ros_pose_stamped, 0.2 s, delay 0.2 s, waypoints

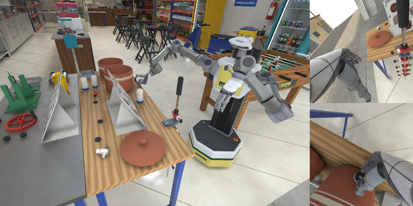R 576 -686 857, 84 -54 1, 1 0 -100, 15, tips 16 28 122, 18 70 123, 7 47 75, -11 45 67. L 655 153 1028, 0 0 -100, -100 0 0, 104, tips 9 10 133, 25 -112 135, 7 -113 135, -11 -113 131. Base. Camera 1432 376 1481, -61 -57 -54, -70 71 4
right_pose: {position: {x: 0.5765, y: -0.6856, z: 0.8571}, orientation: {x: -0.337, y: 0.617, z: -0.622, w: 0.344}}
right_gripper: {position: 0.0148}
right_thumb: {thumb_x: 0.0159, thumb_y: 0.0277, thumb_z: 0.1222}
right_index: {index_x: 0.0179, index_y: 0.0701, index_z: 0.1231}
right_middle: {middle_x: 0.0069, middle_y: 0.0473, middle_z: 0.0754}
right_ring: {ring_x: -0.0107, ring_y: 0.0447, ring_z: 0.0669}
left_pose: {position: {x: 0.6549, y: 0.1526, z: 1.0280}, orientation: {x: -0.707, y: 0.707, z: 0.000, w: 0.000}}
left_gripper: {position: 0.1037}
left_thumb: {thumb_x: 0.0088, thumb_y: 0.0099, thumb_z: 0.1331}
left_index: {index_x: 0.0249, index_y: -0.1125, index_z: 0.1348}
left_middle: {middle_x: 0.0065, middle_y: -0.1126, middle_z: 0.1353}
left_ring: {ring_x: -0.0114, ring_y: -0.1133, ring_z: 0.1313}
base: {forward: 0.0000, left: 0.0000, turn_left: 0.000}

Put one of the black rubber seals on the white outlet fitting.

right_pose: {position: {x: 0.5901, y: -0.6918, z: 0.8520}, orientation: {x: -0.330, y: 0.608, z: -0.631, w: 0.351}}
right_gripper: {position: 0.0000}
right_thumb: {thumb_x: 0.0173, thumb_y: 0.0319, thumb_z: 0.1221}
right_index: {index_x: 0.0172, index_y: 0.0727, index_z: 0.1228}
right_middle: {middle_x: 0.0069, middle_y: 0.0473, middle_z: 0.0755}
right_ring: {ring_x: -0.0106, ring_y: 0.0447, ring_z: 0.0660}
left_pose: {position: {x: 0.6568, y: 0.1512, z: 1.0269}, orientation: {x: -0.707, y: 0.707, z: 0.001, w: 0.000}}
base: {forward: 0.0003, left: -0.0008, turn_left: 0.000}
